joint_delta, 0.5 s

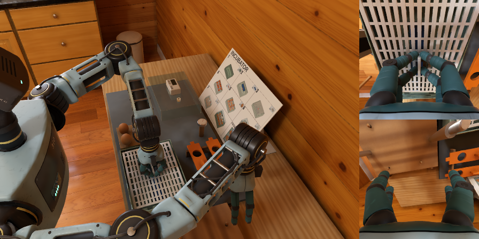R joints 97 11 -80 49 87 -103 -52, 595 -100 226, 0 0 -100, 0 100 0, 112, tips 19 -66 131, 19 66 131, -19 66 131, -19 -66 131. L joints 105 40 -109 123 -87 80 91, 377 122 97, 2 8 -100, 99 17 3, 0, tips 19 8 130, 19 -8 130, -19 -8 130, -19 8 130. Torso joints 633. Base. Camera 388 -524 925, 9 73 -68, 99 -12 0

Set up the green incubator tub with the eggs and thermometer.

L485491499477510495483500t500486493i500523487m500522487r500477487 B500500500
